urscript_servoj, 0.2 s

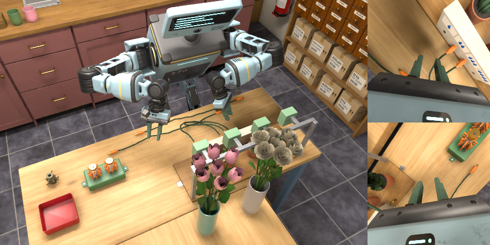R joints 150 55 -100 110 -96 96 -93, 538 -329 171, 35 -25 -90, -57 -82 1, 30. L joints 141 14 -100 108 -92 98 -46, 481 62 86, 31 29 -90, 68 -73 0, 30. Torso joints 343. Base. Camera 1289 -518 1172, -59 25 -76, 37 93 2
servoj([2.6139, 0.9634, -1.7476, 1.9256, -1.6832, 1.6826, -1.6278]) # right
rq_move(186) # right
servoj([2.4553, 0.2510, -1.7404, 1.8784, -1.6030, 1.7043, -0.8091]) # left
rq_move(186) # left
set_torso([0.343])
set_base([0.000, 0.000, 0.0000])

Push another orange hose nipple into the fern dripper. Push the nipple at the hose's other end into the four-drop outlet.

servoj([2.6150, 1.0475, -1.7839, 1.9878, -1.7126, 1.7215, -1.5033]) # right
servoj([2.4690, 0.2237, -1.7503, 1.8813, -1.5304, 1.7390, -0.6232]) # left
set_torso([0.342])
set_base([0.000, 0.000, -0.0001])
